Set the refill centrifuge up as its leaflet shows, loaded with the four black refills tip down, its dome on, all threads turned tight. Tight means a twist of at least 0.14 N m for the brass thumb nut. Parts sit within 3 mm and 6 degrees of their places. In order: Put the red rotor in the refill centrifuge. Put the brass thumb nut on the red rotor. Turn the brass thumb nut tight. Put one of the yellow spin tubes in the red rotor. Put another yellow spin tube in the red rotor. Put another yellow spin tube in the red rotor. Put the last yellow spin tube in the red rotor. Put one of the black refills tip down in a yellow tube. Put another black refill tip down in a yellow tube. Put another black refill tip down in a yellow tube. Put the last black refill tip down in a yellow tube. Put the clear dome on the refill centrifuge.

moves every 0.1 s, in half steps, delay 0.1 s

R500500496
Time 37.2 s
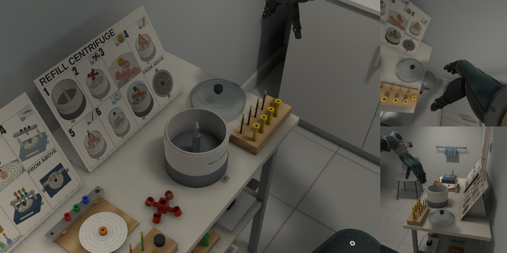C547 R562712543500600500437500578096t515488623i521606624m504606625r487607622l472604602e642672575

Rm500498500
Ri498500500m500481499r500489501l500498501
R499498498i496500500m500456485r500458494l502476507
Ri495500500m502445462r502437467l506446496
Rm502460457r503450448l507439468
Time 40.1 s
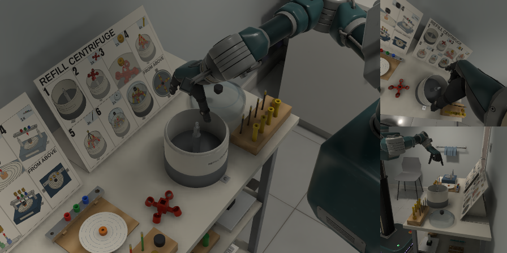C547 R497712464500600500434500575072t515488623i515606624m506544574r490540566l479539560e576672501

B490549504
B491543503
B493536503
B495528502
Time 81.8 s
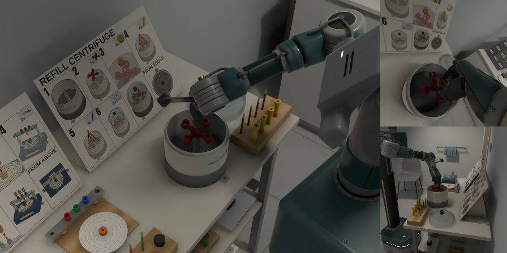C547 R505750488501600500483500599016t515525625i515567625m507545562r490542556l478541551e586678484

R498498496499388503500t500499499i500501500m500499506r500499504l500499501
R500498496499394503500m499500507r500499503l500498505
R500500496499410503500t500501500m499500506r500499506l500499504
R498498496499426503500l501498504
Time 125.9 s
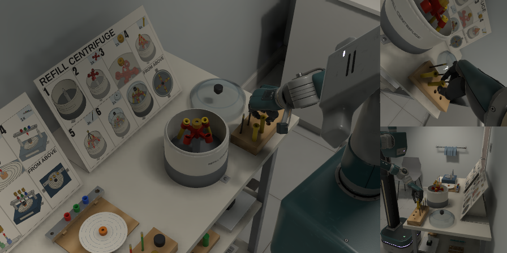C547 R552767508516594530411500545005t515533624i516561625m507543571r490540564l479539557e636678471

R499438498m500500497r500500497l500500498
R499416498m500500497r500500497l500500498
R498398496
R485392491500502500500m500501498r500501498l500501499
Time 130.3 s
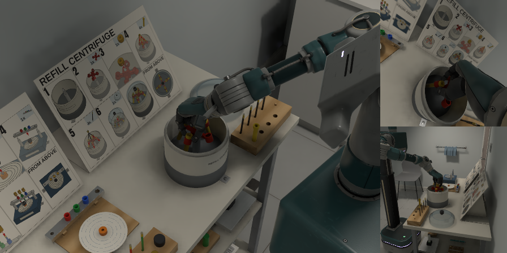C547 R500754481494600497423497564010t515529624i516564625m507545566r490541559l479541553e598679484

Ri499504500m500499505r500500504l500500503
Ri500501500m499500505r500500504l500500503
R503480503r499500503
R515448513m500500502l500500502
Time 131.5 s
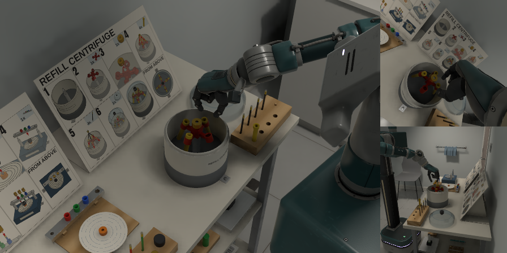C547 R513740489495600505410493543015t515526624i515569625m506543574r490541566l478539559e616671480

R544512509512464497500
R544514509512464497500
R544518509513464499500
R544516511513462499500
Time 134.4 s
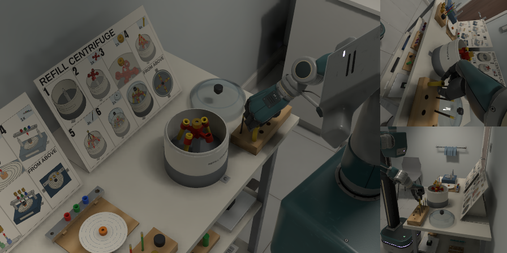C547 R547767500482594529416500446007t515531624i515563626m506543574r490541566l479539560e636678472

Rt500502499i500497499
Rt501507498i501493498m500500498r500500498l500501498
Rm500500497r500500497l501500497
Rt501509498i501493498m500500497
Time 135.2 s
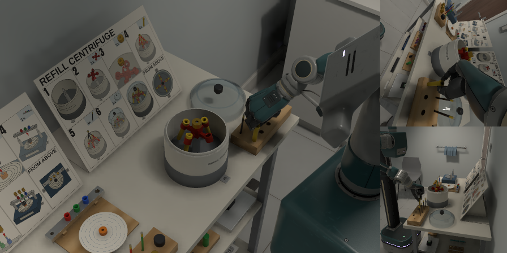C547 R547766500482594528416500446004t515533624i515560626m506544570r490540561l479539556e636677471

R496418495
R489400494t500505499l500501500
R474398490497496497500m500500501r499500501
R451410485490488492500
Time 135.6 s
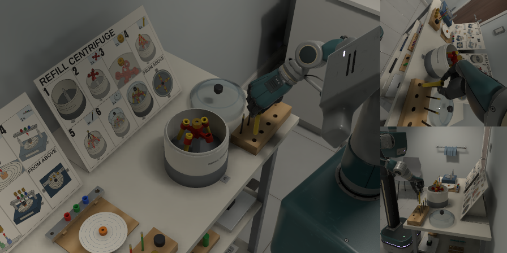C547 R546750500482594529416500446005t515532625i516560626m506544567r490541560l479540554e641675468

R428428478483480486500e430468545
R411438474477476484500e403464557
R404442471477476482500e389464555
R402446468477476482500e379470548
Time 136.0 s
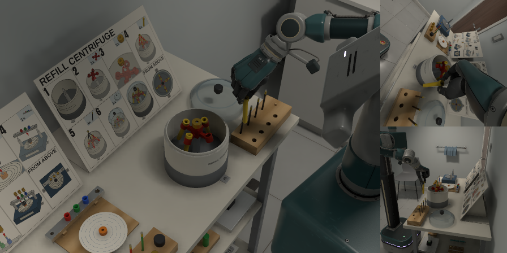C547 R533735496487598517423501436005t515532625i516560626m506544568r490541560l478541555e629669475

R401446466477476484500e371470539
R402446468477476484500
R418468474483480486500
R448502482490488492500
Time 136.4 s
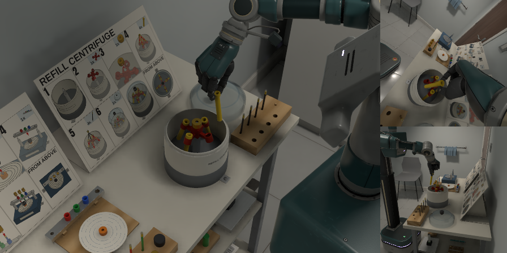C547 R514724489498600499435498424005t515532625i516560626m506544568r490541560l478541555e603663483

R477526488494494496500
R495518494
R498506496500500500500
R498500496
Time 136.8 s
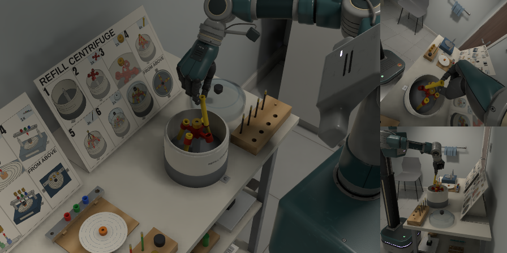C547 R507726486502600494440496420005t515532625i516560626m506544568r490541560l478541555e592665484

hold
hold
Rt501505498
R501502497
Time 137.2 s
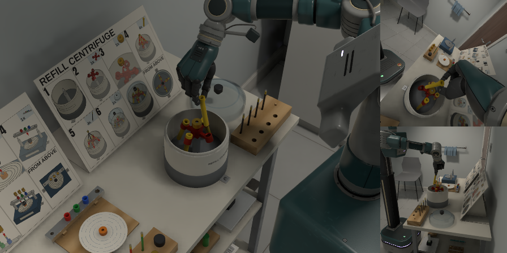C547 R507726486502600494439497420005t515532625i516560626m506544568r490541560l478541555e592665484

R506514493
R510528489498500501500
R508532490
R502528495e500510500
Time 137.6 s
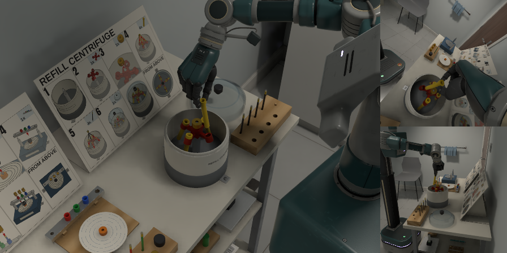C547 R508729486502600494440496420005t515533624i516560626m506544568r490541560l478541555e593666484

R499520498e496502500
R500514496e500506500
R502512495e498508501
R502510495
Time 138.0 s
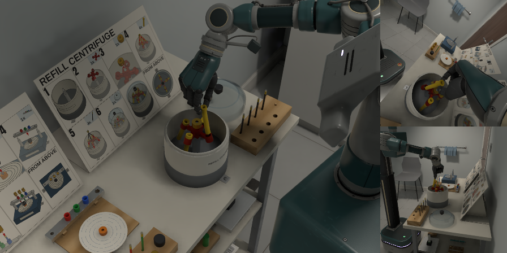C547 R508734485502600493439496421005t515533624i516560626m506544568r490541560l478541555e593668484

R503506497
hold
hold
hold
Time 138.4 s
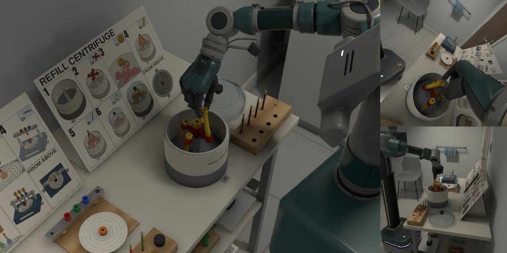C547 R508735485502600493439496421005t515533624i516560626m506544568r490541560l478541555e593668484

R496504500
R490512502
R490522502
R497530497
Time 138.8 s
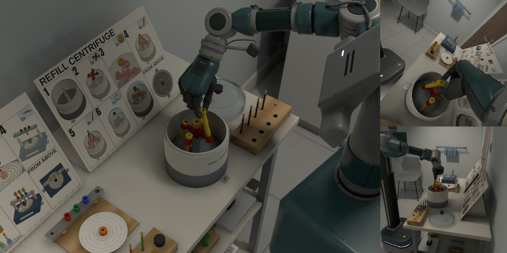C547 R507737486502600493439496421005t515533624i516560626m506544568r490541560l478541555e592669484

R507542490
R514552487
R518558485e507520501
R515554484t501504500i500496499
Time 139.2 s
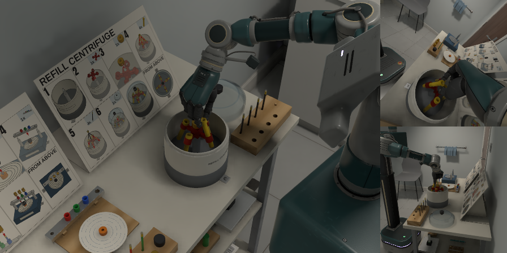C547 R509746485502600493440496420005t515533624i516560626m506544568r490541560l478541555e592673484

R509540487t500501500i500499500
R507528490t500499500i500501500
R504512494i500501500
Rt500498500i500502500
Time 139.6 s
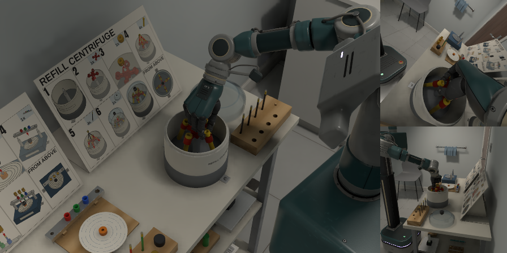C547 R511754483502600493439496421006t515531624i516561626m506544568r490541560l478541555e593676484

Rt500498500i500503500
Rt500495500i499506500m500500501r500500501l500500501
Rt500495500i499505499m500500502r500500502l500500502
Rt500497500i499502499m500500502
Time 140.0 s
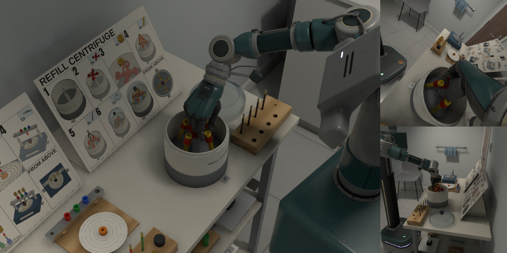C547 R511754483502600493440496420012t515528624i515566626m506544569r490541561l478540555e593677484

Rt500501500m500500502r500500502l500500502
R495480502m500500502r500500502
R488446512m500500502r500500502
R491420528501504502500i500499500m500500503r500499503l501499502e502468499
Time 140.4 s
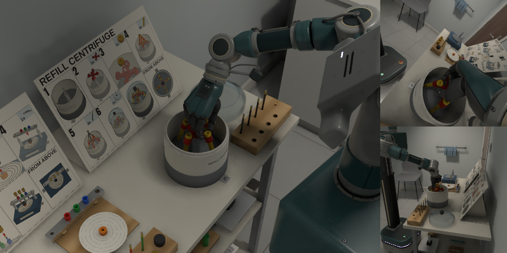C547 R510752484502600493440496420013t515527624i515567625m507544571r490541564l478540558e593676484

R509420544503506501500t501505499i501495499m500500501r500499501l501499501e513466499
R539442561502510499500t500502500i500498500m500500502r500500501l501499502e529474496
R565476571502516499500t500502500i500498500l501500500
R583500577504518500500t500505499i500495499m500500498r500500498l500500498
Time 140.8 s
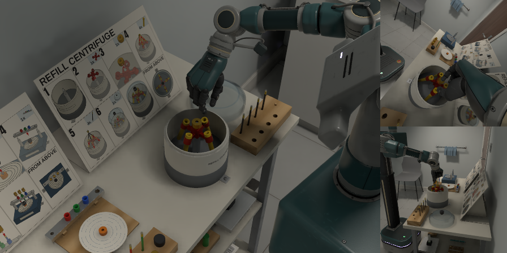C547 R514738494501600494435496424009t515530624i515564625m507544574r490540566l479539559e596670484

R589512576504518500500t499500500i500499500m499500500r500500501l500499500e554512493
R590516573504518500500t500504499i500496499m500500499r500500499l500500499e545506493
R589518574504518500500t500497501i500503501m500500502r500500501l500500501
R589520574504518500500t500498501i500502501
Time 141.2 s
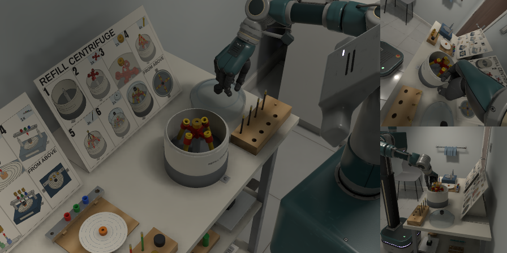C547 R532741511500600497426498433005t515533624i516561625m506544573r490540565l478539558e607671483

R589518574504518498500r500500501
R585524571504516498500
R577534564504516500500e502516499
R556550547504512500500
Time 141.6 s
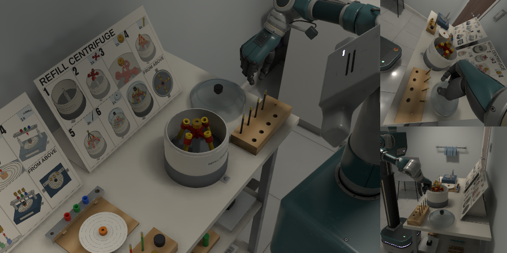C547 R549746526499600499418499442009t515530625i515564626m507544574r490540566l478539559e613675482

R531560525
R511554506
R502530499
R501508497
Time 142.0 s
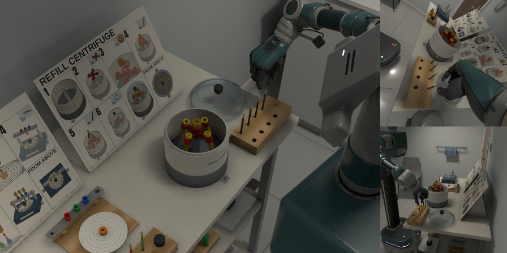C547 R555757532499600500416499446009t515530625i515564626m507544574r490540566l478539559e611680482

hold
hold
hold
R504502494
R507506490
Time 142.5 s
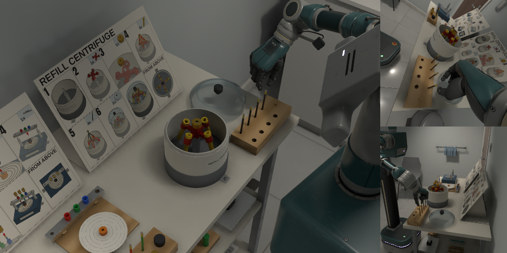C547 R555757532499600500416500446009t515530625i515564626m507544574r490540566l478539559e610680482

R507516492
R502522495
R500526496
R498522496
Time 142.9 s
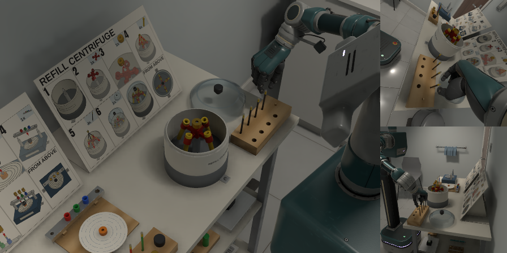C547 R556760532499600500416500446009t515530625i515564626m507544574r490540566l478539559e611682482

R501512497
hold
hold
hold
hold
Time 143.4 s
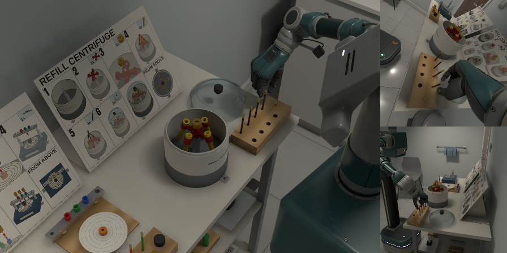C547 R556764532499600500416500446009t515530625i515564626m507544574r490540566l478539559e610684482

hold
R498496495
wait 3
R501498497t500504500i500496500
Rt500506500i500494500
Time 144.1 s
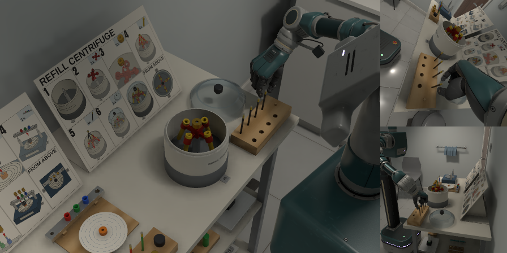C547 R556763531499600500416500446009t515530625i515564626m507544574r490540566l478539559e610684482

R501498497t500506500i500494500
Rt500506500i501493500
Rt500505500i501493500
R500498496t500505499i501493499
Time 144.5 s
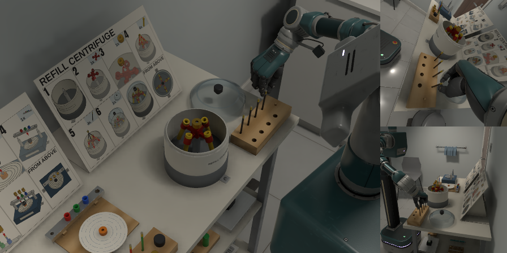C547 R556763532499600500416500446000t515537625i516556626m506544574r490540566l478539559e610684482

Ri501495498m500500499
Rm500500498r500500498l501500499
Rm500500497l501500498
Rr500500497
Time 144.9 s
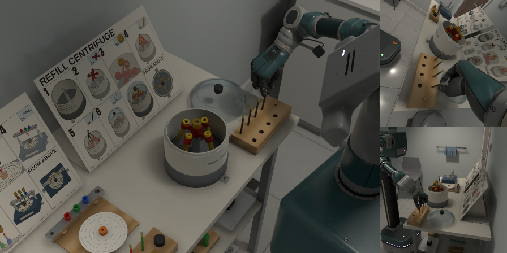C547 R556763532499600500416500446000t514538625i516555626m507544573r490540565l479539559e610684482

R500498496t501503499m500500498
hold
hold
R500486496
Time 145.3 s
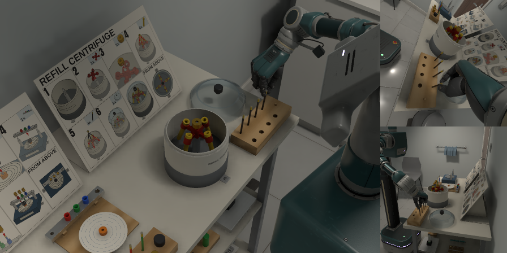C547 R556764531499600500416500446000t515537625i516555626m507544571r490540563l479539557e610684482

R500470496
R501446497
R500428496
R498404496
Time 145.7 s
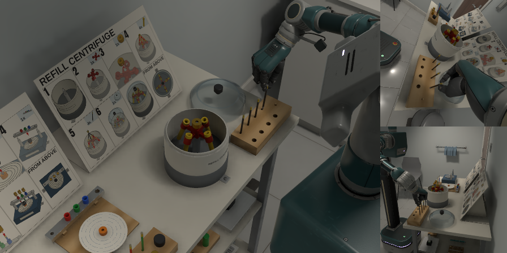C547 R556756532499600500416500446000t515537625i516555626m507544571r490540563l479539557e612681481

R494392492
R477394478501498502500
R455410459502496504500
R434432442505490506500
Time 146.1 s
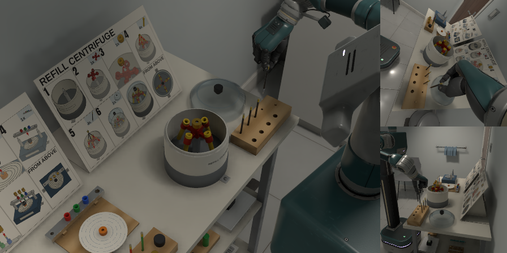C547 R553736529498600501417499445000t515537625i516555626m507544571r490540563l479539557e618674480

R420452431509484511500t502504499i500497499r500501499l500501499e505480498
R415468424512482512500
R414474423510482513500
R414480423509484511500
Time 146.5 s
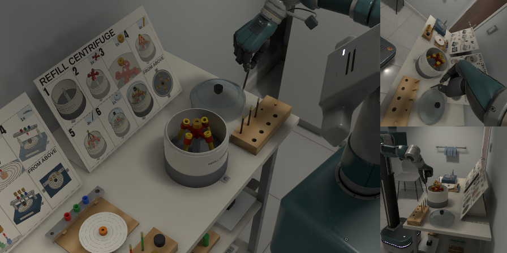C547 R537727515491599507423498436000t515538625i516555626m507544571r490541562l479540556e620670479

R413480425509484511500e477494508
R412480423509484511500e471488509
R412480423508484514500
R412482423508484514500
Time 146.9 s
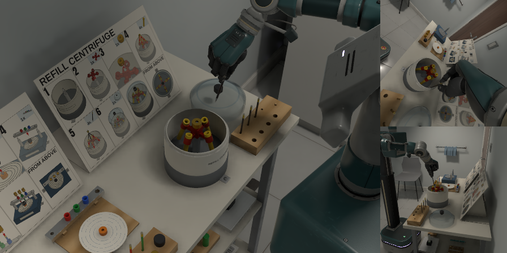C547 R520723500483598512431497428000t515538625i516555626m507544571r490541562l479540556e616668480

R417488428509486511500
R440510446506490508500
R469530470502494505500e483508506
R491530489
